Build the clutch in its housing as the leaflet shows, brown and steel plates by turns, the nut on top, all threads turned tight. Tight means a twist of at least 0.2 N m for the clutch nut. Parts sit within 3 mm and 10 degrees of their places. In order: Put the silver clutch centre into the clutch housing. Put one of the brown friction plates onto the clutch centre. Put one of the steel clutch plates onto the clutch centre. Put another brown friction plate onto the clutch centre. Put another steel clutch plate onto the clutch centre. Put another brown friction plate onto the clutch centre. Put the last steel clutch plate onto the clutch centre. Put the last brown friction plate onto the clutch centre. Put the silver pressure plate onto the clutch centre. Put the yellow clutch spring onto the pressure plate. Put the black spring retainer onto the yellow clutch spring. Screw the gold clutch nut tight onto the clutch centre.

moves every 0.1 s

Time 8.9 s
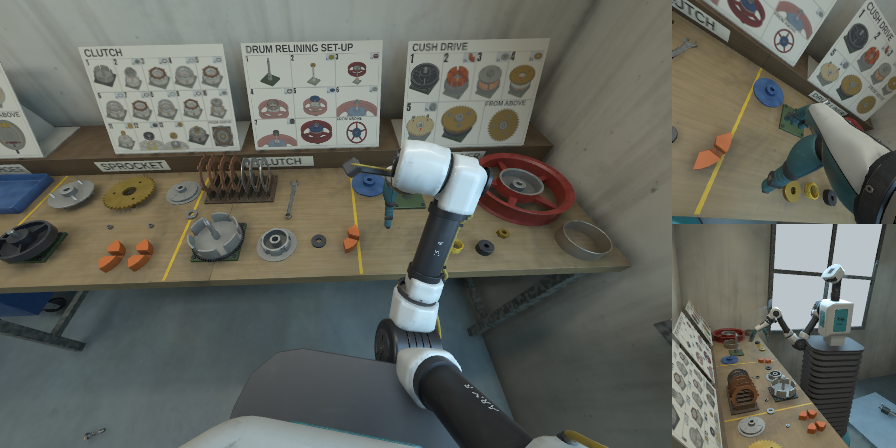C552 R526607348500600500516500599096t515488623i521606624m504606625r487607622l472604602e524617271

R499498499
R499496499
R499489499e500491499
R499479499501500499500e500482498
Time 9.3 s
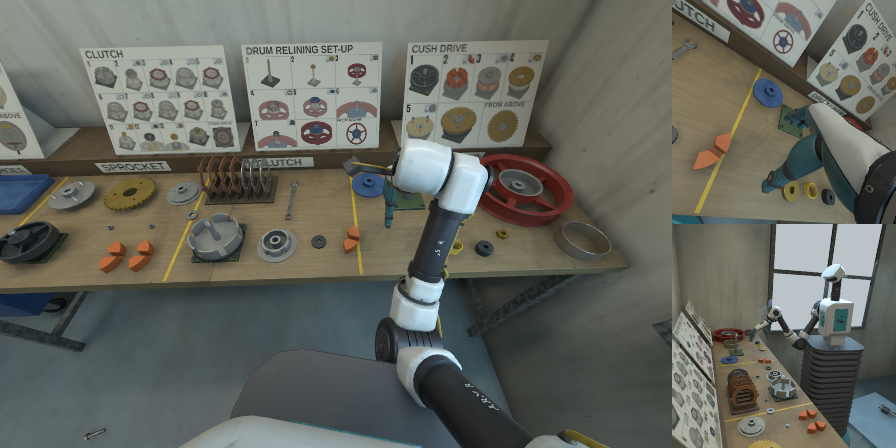C552 R526606349500600500516500599096t515488623i521606624m504606625r487607622l472604602e525618272

R498467498502500499500e500473500
R498462497502500500500e501472503
R498464498502500500500e501472503
R499468499e501474501
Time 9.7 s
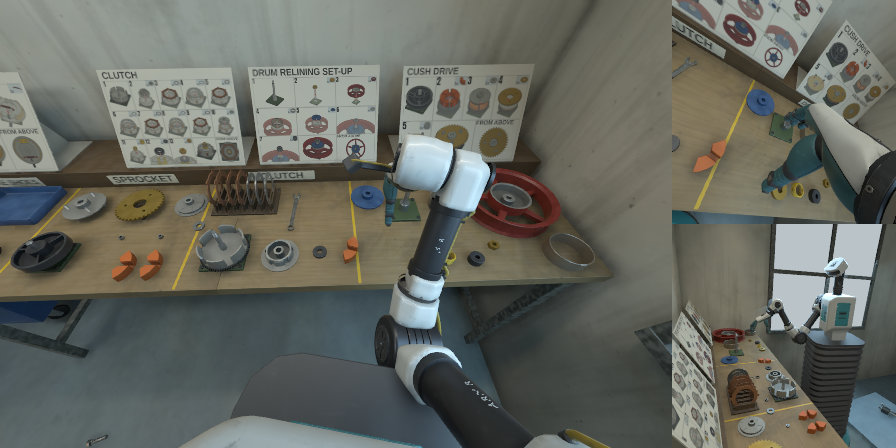C550 R526602351501600503516497599096t515488623i521606624m504606625r487607622l472604602e525617276

R499473499501500500500e501476499
R499472499e501476499
R499473498501500499500e500476499
R499473498e500477499
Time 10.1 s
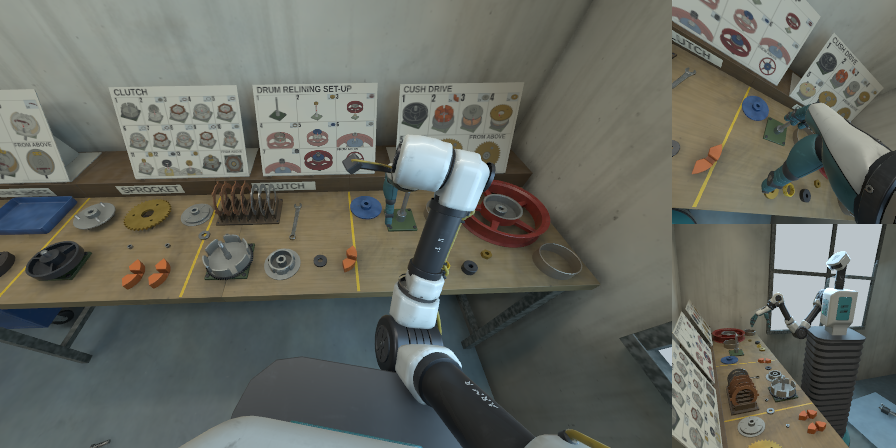C549 R526600353501600504516496599096t515488623i521606624m504606625r487607622l472604602e525616278

R498476499501500500500e500478498
R498480499e501480495
R499489499e501487494
Re501495497
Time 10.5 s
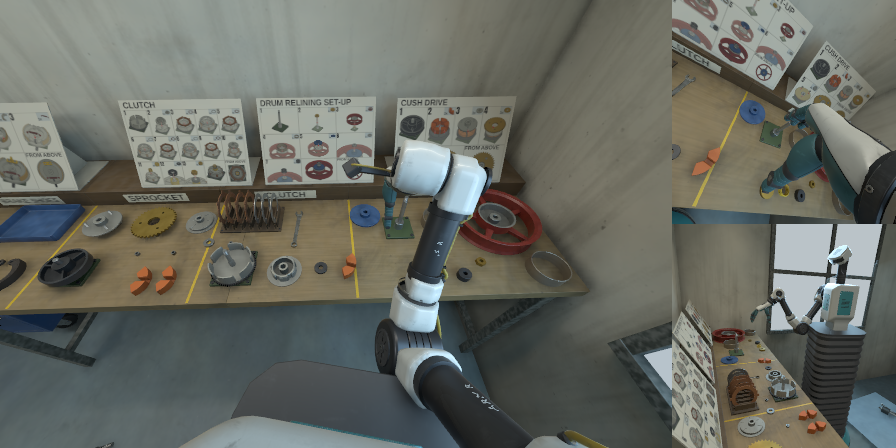C549 R527602354501600504516495599096t515488623i521606624m504606625r487607622l472604602e525616278

hold
hold
hold
hold
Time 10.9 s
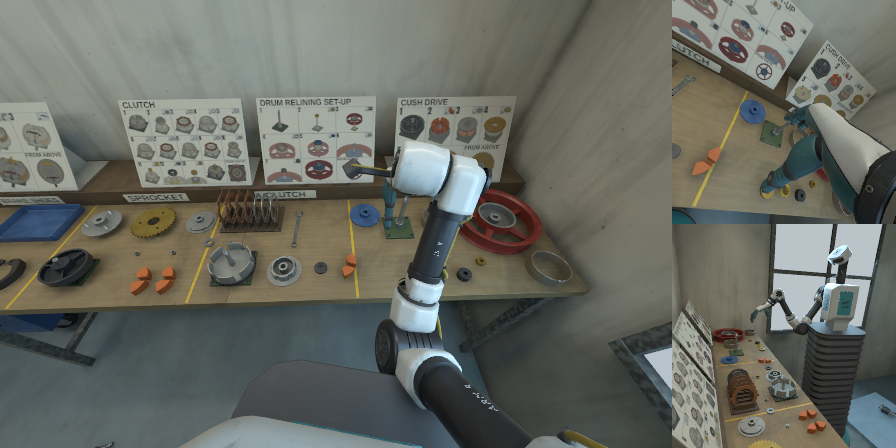C549 R526602354501600504516496599096t515488623i521606624m504606625r487607622l472604602e526616277

hold
Rr500497501
Ri501500500m501500500r500476499l501488505
Ri502500500m502500500r501442481l505457504
Ri502500500r502442455l507438480
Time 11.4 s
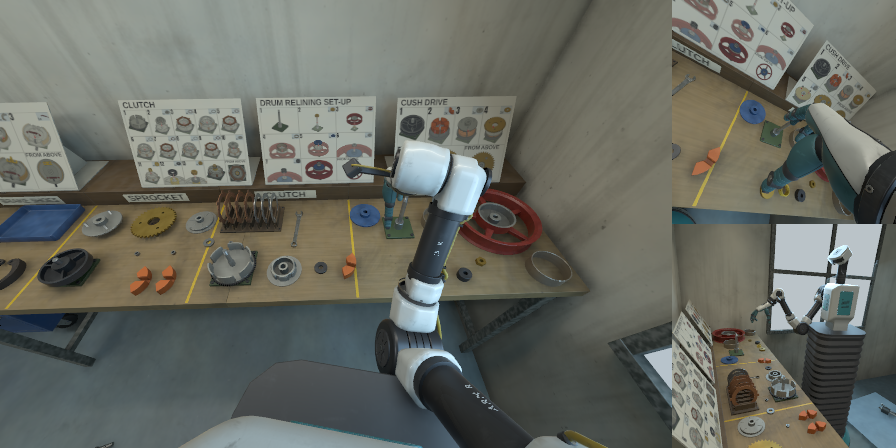C549 R526602354501600504516496599096t515488623i523605624m505606625r488560611l475572608e525616277

Rr503465451l505452456
Rl502481459
Rl500499478
Rr500500494l501501492
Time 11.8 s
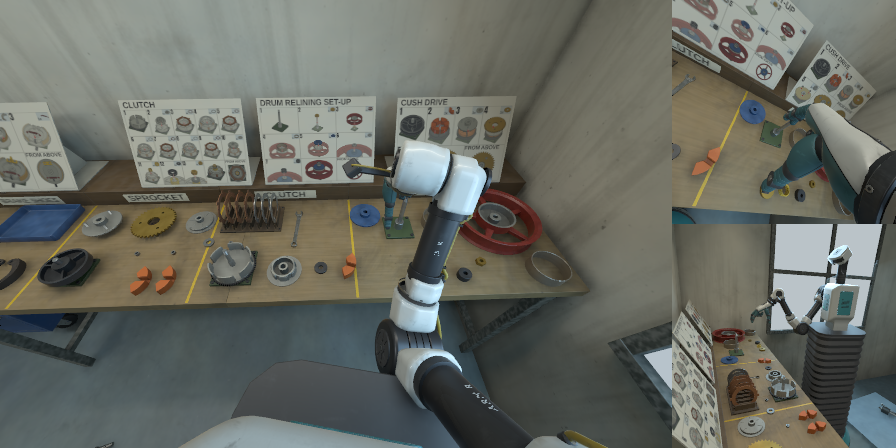C549 R526602354501600504516496599096t515488623i523606624m506606625r490539570l478539562e526616277

Rr500501496
R500499500500500499500r500500498
R503501500501500497500r500500499
R506503501501499495500
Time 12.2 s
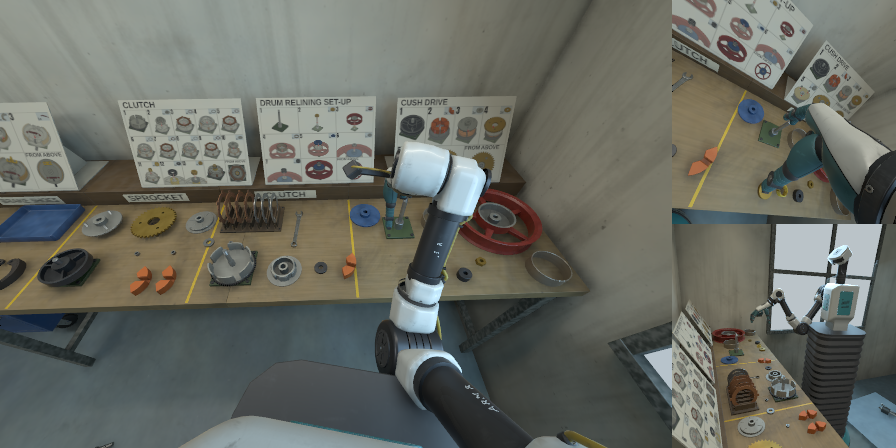C549 R528603354503600505516495599096t515488623i523606624m506606625r490540567l479539560e525616277

R510505502501499493500
R514507504501499491500
R518509504502498488500
R522511504502498485500
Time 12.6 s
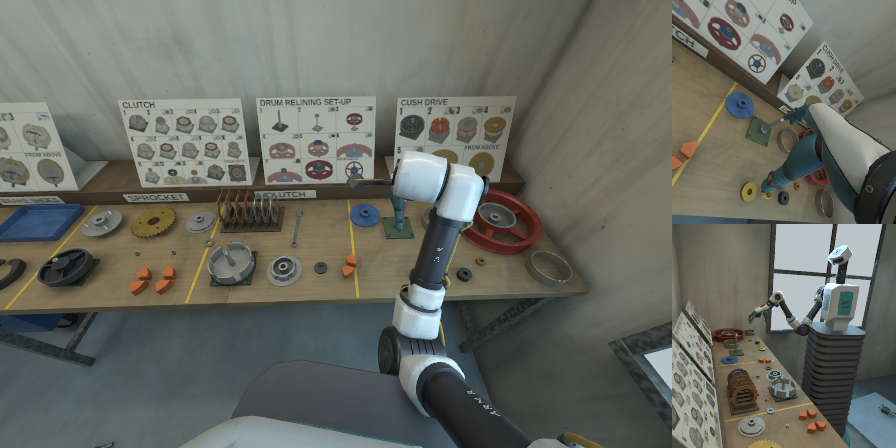C549 R535606356517598507512491599096t515488623i523606624m506606625r490540566l479539560e527618275

R526513504501498483500
R530513504501497480500
R534513503500496477500
R536513501499495474500
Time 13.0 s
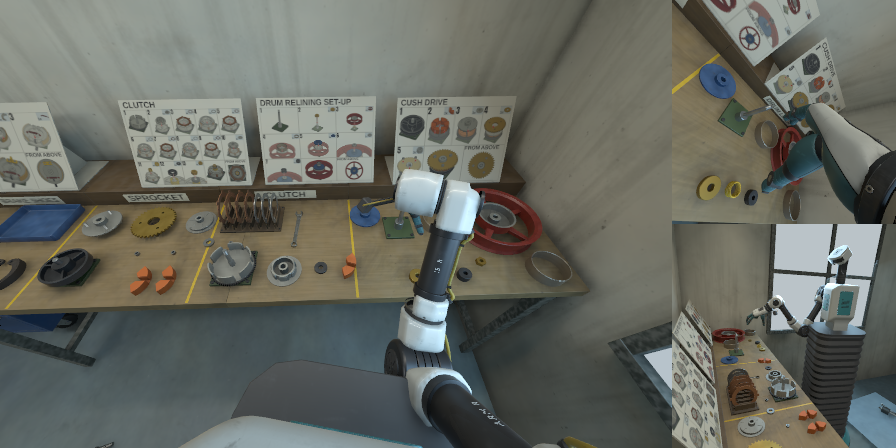C549 R549612358544589508505488599096t515488623i523606624m506606625r490540566l479539560e529622270

R539512500497495471500
R541510498496494468500
R542508496495494465500
R541506494493493463500
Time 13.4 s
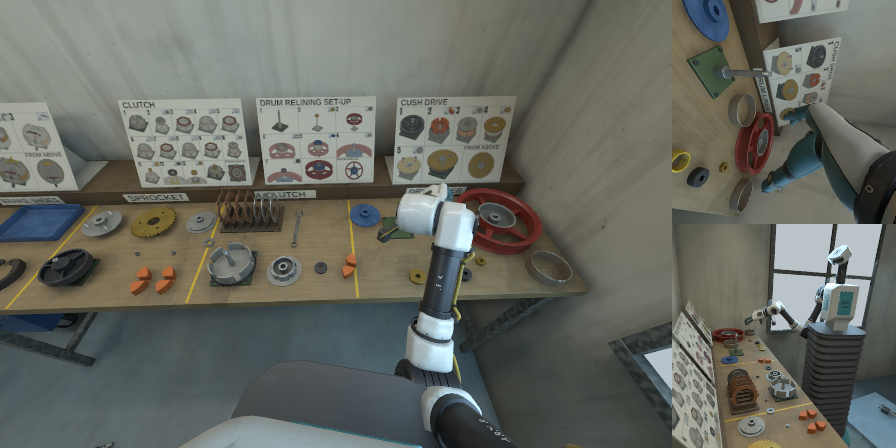C549 R568616357579561508492496600096t515488623i523606624m506606625r490540566l479539560e533626263

R540503493490492459500
R536499492488492457500
R532497491486491455500
R526494491484491453500
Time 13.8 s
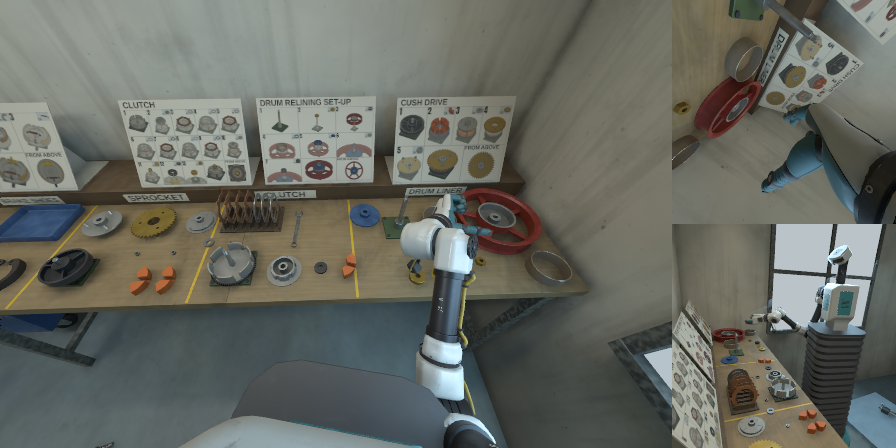C549 R584613354599507514485522596096t515488623i523606624m506606625r490540566l479539560e537630252

R520490491483491450500
R511485494482491449500
R503480499482491447500
R494475504484491446500
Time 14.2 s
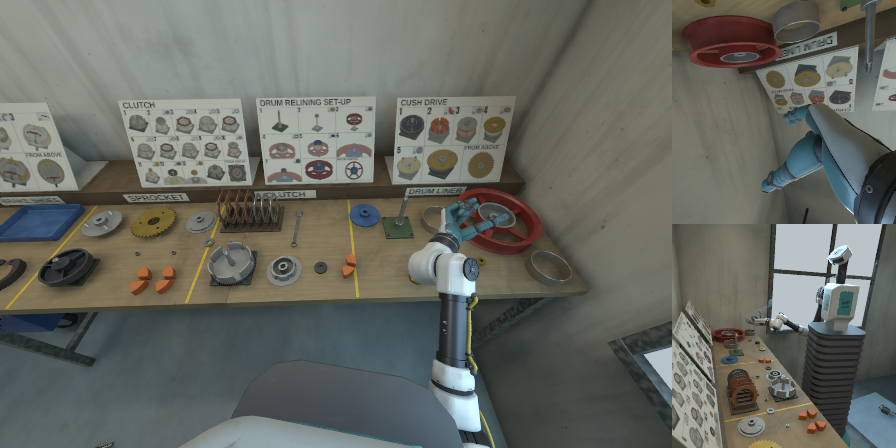C549 R587605354577445532502552586096t515488623i523606624m506606625r490540566l479539560e542633241

R485470508486491445500
R477466511488492443500
R471465513491493442500
R465469514493493441500
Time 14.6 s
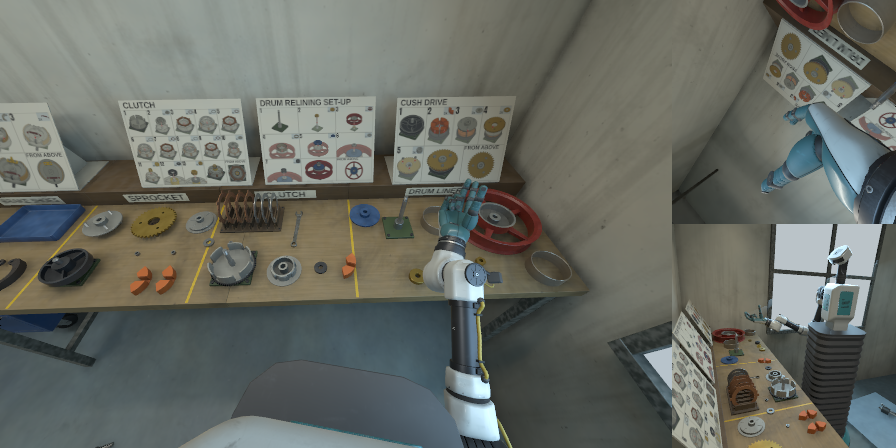C549 R575590359512414549536550579096t515488623i523606624m506606625r490540566l479539560e548633238

R461476512494494442500
R459486510496495442500
R460496507497495442500
R462506505498495442500
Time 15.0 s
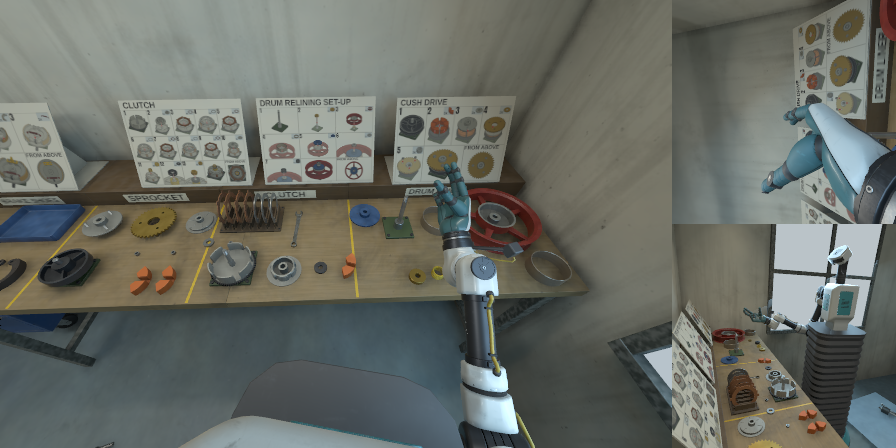C549 R556588363443436552558514580096t515488623i523606624m506606625r490540566l479539560e556631240

R467516502498495443500
R472524499499494444500
R480531497499493447500
R488535495500492449500
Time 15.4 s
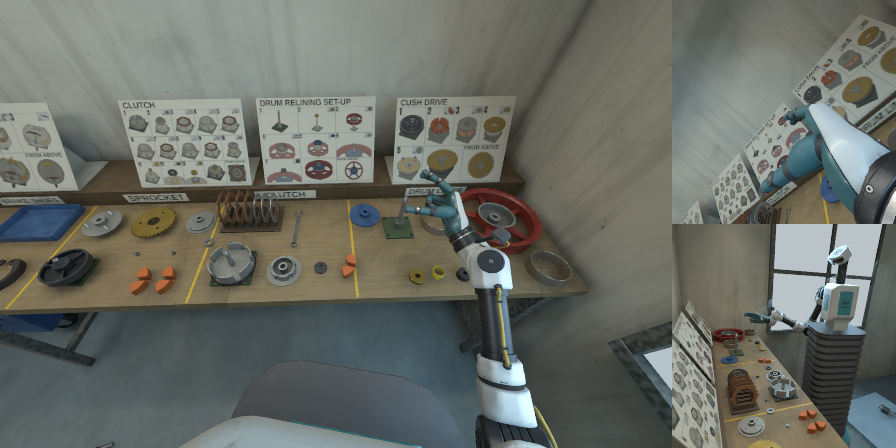C549 R545601362411496546545474585096t515488623i523606624m506606625r490540566l479539560e563629242

R495538492500491451500
R502539490499490452500
R509539488498490455500
R516537486498489459500
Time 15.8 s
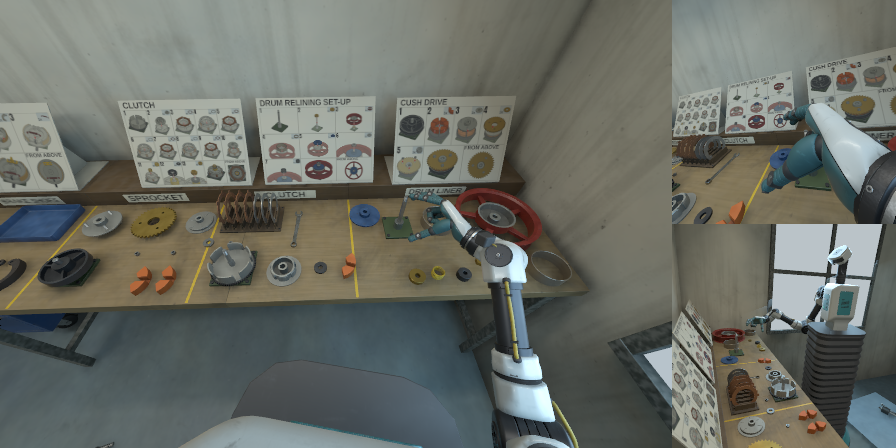C549 R548620358422554533509457590096t515488623i523606624m506606625r490540566l479539560e569627244

R521534485498489462500
R524531484497488464500
R526527483496488467500
R527522483495489471500
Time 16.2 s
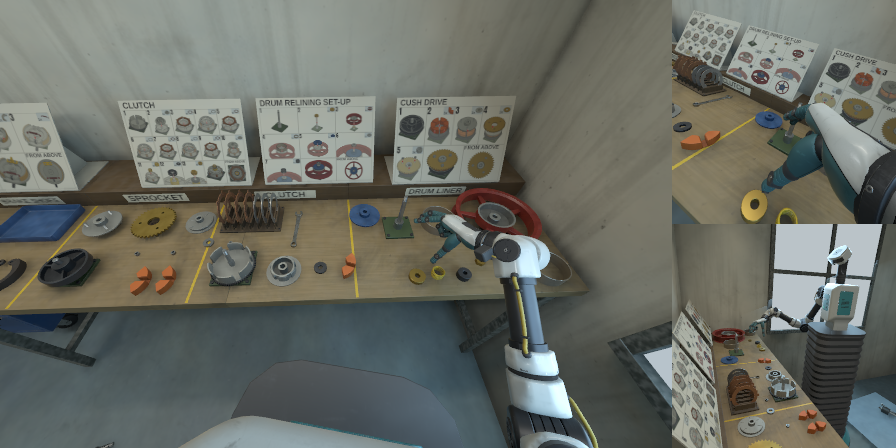C549 R559634350453586519473465590096t515488623i523606624m506606625r490540566l479539560e574624245

R528518483495489474500
R526514483495490477500
R526512484495491479500
R523509485495492482500
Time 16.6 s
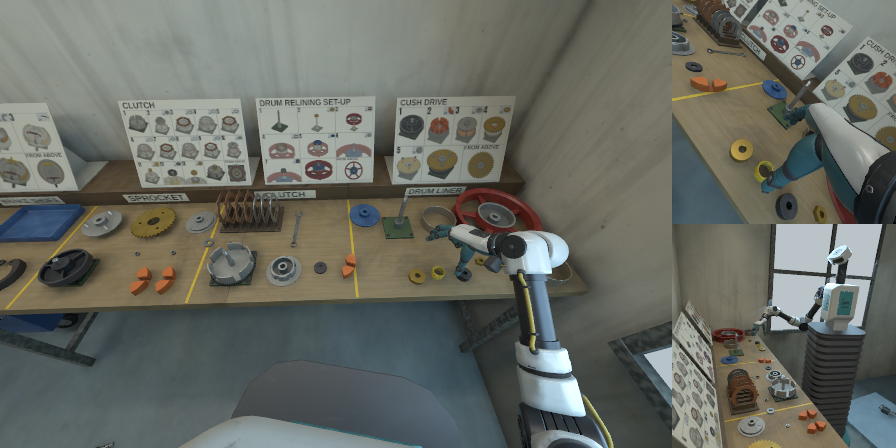C549 R572641344481598509453483587096t515488623i523606624m506606625r490540566l479539560e578622245

R521507486495492485500
R518504488495493487500
R514502491496495490500
R510501493497496493500
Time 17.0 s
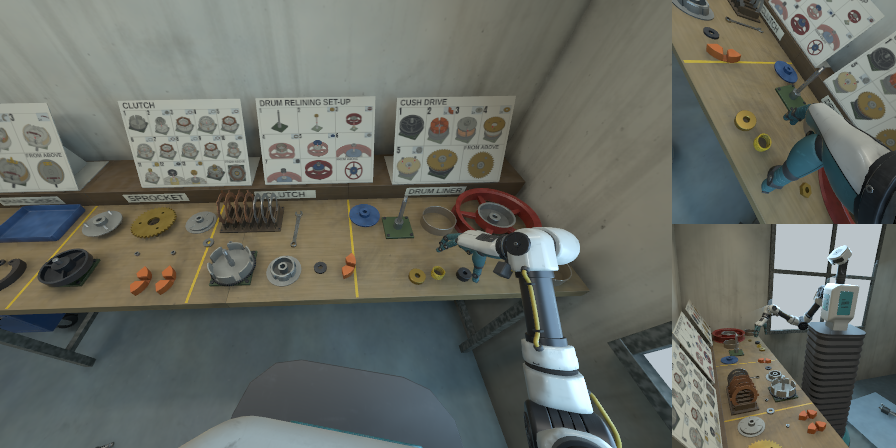C549 R580644339496600501444497583096t515488623i523606624m506606625r490540566l479539560e580621246

R506500495498497495500
R503499497
hold
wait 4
R498497499
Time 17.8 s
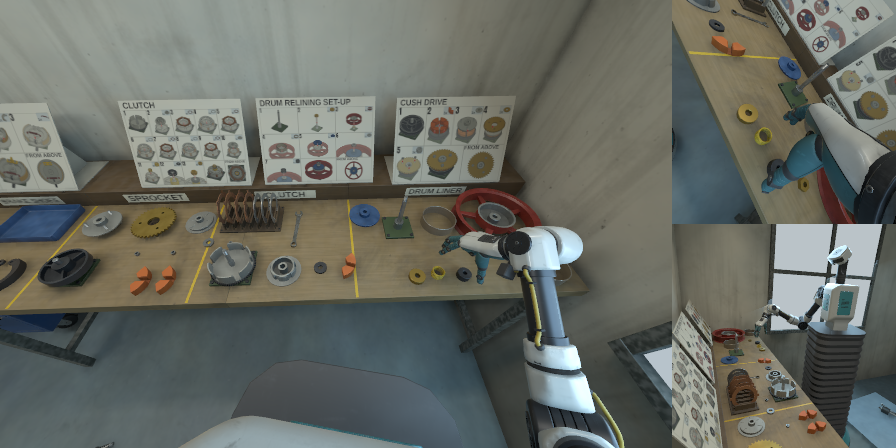C549 R581644338500600500442500582096t515488623i523606624m506606625r490540566l479539560e580621246

hold
hold
hold
B500501502
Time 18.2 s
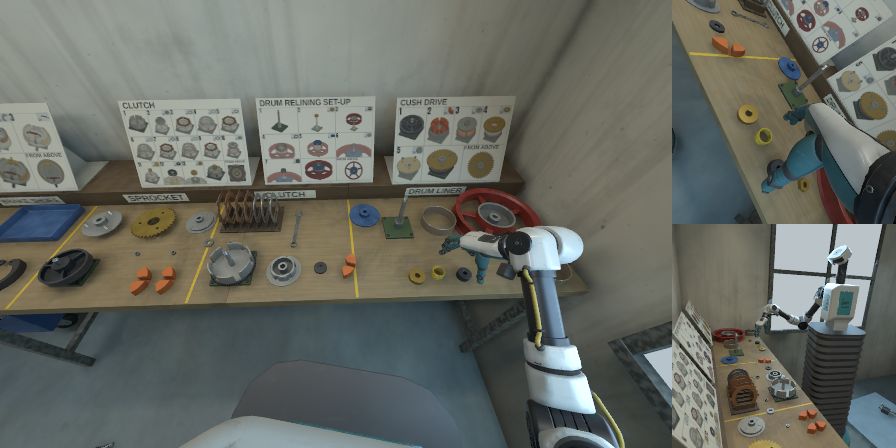C549 R581644338500600500442500582096t515488623i523606624m506606625r490540566l479539560e580621246

B499506509
B496514521
B494523535
R494497500500500499500 B492532548
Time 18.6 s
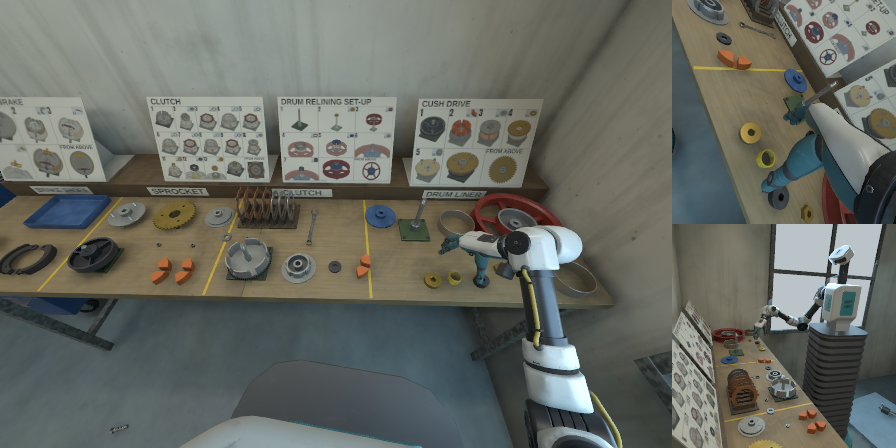C549 R580644338499600500442500582096t515488623i523606624m506606625r490540566l479539560e580621245

R495497500 B489539558
B487543566
B487547572
B486549576
